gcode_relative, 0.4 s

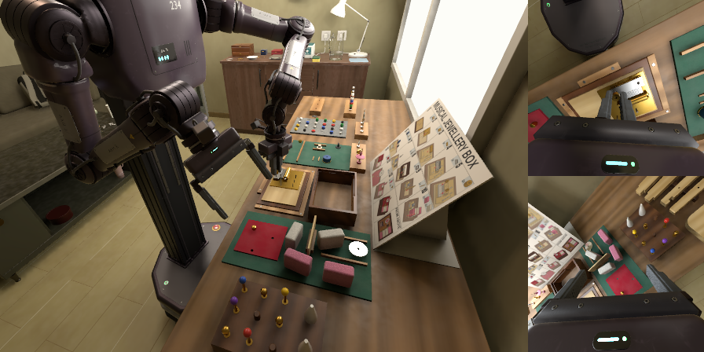R 439 -182 230, 56 7 -82, -36 -88 -32, 110. L 345 132 59, 0 0 -100, 32 95 0, 13. Base. Camera 674 -489 550, -42 69 -59, 87 49 -5

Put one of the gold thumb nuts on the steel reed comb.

T2 G91 G1 X-0.2 Y0.4 Z-8.2 A0.0 B0.1 C0.5 S8.7
